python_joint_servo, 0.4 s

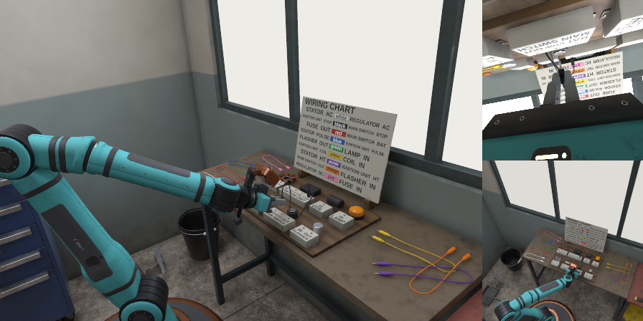R joints 61 -26 142 85 24 -98, 374 -367 91, 75 -49 -44, 55 84 0, 9. Base. Camera -547 -692 658, 83 40 -39, 40 -91 -10
arm.servo_j([1.056, -0.447, 2.483, 1.490, 0.425, -1.704])
arm.gripper.move(0.009)
base.move(0.000, 0.000, 0.000)

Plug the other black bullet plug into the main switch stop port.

arm.servo_j([1.066, -0.437, 2.520, 1.588, 0.432, -1.817])
arm.gripper.move(0.000)
